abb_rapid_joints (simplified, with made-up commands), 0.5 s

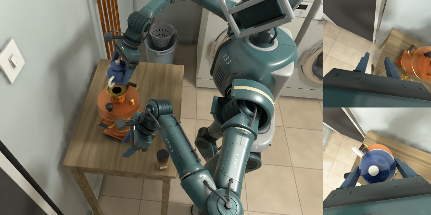R joints 109 9 -94 87 -86 67 35, 498 95 345, 32 32 -89, 71 -71 0, 97. L joints 116 89 -104 139 70 -88 -109, 375 364 294, 46 19 -87, 38 -93 -1, 44. Torso joints 443. Base. Camera 160 772 1074, 15 -60 -79, -96 -26 2
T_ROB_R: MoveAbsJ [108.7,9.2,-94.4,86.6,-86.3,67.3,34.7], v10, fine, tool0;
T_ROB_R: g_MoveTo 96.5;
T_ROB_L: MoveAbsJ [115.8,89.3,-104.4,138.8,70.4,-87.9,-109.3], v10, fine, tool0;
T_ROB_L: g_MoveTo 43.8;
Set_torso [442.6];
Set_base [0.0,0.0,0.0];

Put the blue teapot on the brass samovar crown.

T_ROB_R: MoveAbsJ [107.8,4.2,-95.7,81.5,-87.4,66.0,36.1], v60, fine, tool0;
T_ROB_R: g_MoveTo 91.8;
T_ROB_L: MoveAbsJ [115.8,89.4,-104.4,138.7,70.4,-87.8,-109.4], v10, fine, tool0;
Set_base [-0.1,0.1,0.0];
